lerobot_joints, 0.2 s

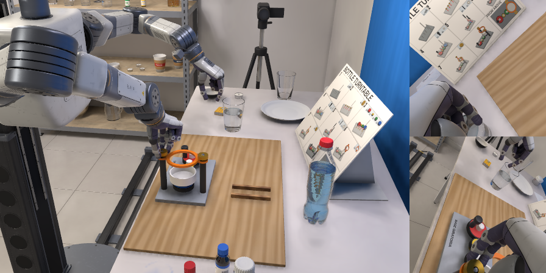R joints 119 43 -134 132 83 -23 14, 381 -70 144, 0 0 -100, 27 96 0, 19, tips 15 29 124, 24 62 125, 6 64 125, -10 42 56, -22 42 51. L joints 58 81 -63 129 57 -61 46, 470 309 152, 0 0 -100, -99 14 0, 14, tips 15 -26 124, 15 -68 126, 6 -43 74, -9 -40 66, -21 -39 59. Torso joints 645. Camera 632 -1004 689, -13 88 -46, 99 14 0
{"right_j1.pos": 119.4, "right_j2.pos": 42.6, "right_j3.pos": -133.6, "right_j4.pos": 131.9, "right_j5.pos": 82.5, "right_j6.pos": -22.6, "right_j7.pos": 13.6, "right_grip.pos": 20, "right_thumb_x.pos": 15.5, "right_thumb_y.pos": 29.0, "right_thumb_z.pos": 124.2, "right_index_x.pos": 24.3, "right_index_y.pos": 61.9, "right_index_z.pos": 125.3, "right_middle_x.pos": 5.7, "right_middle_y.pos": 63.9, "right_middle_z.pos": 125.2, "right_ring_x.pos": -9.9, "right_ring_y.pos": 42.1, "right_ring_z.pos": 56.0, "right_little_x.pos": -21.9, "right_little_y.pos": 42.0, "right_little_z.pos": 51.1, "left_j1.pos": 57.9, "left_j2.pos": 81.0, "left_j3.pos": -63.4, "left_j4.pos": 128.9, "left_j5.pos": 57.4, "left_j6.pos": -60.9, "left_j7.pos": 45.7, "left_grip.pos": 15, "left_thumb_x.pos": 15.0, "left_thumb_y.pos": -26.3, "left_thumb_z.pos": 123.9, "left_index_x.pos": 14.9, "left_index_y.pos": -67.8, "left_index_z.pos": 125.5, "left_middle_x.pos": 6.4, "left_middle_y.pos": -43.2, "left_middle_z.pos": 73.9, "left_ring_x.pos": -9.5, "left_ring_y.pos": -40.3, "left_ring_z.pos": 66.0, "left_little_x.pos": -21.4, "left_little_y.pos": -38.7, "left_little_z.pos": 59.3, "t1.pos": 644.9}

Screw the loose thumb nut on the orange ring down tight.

{"right_j1.pos": 112.5, "right_j2.pos": 46.8, "right_j3.pos": -125.3, "right_j4.pos": 136.1, "right_j5.pos": 63.1, "right_j6.pos": -33.7, "right_j7.pos": 39.2, "right_grip.pos": 5, "right_thumb_x.pos": 18.2, "right_thumb_y.pos": 53.8, "right_thumb_z.pos": 115.2, "right_index_x.pos": 21.8, "right_index_y.pos": 48.7, "right_index_z.pos": 120.6, "right_middle_x.pos": 6.1, "right_middle_y.pos": 50.4, "right_middle_z.pos": 119.2, "right_ring_x.pos": -10.4, "right_ring_y.pos": 41.6, "right_ring_z.pos": 56.6, "right_little_x.pos": -21.6, "right_little_y.pos": 42.1, "right_little_z.pos": 50.9, "left_j1.pos": 58.0, "left_j2.pos": 81.0, "left_j3.pos": -63.3, "left_j4.pos": 129.0, "left_j5.pos": 57.5, "left_j6.pos": -61.1, "left_j7.pos": 45.7, "left_grip.pos": 15, "left_thumb_x.pos": 15.1, "left_thumb_y.pos": -27.0, "left_thumb_z.pos": 123.9, "left_index_x.pos": 14.7, "left_index_y.pos": -67.5, "left_index_z.pos": 125.5, "left_middle_x.pos": 6.3, "left_middle_y.pos": -43.4, "left_middle_z.pos": 73.3, "left_ring_x.pos": -9.5, "left_ring_y.pos": -40.1, "left_ring_z.pos": 65.7, "left_little_x.pos": -21.3, "left_little_y.pos": -38.7, "left_little_z.pos": 59.4, "t1.pos": 644.2}
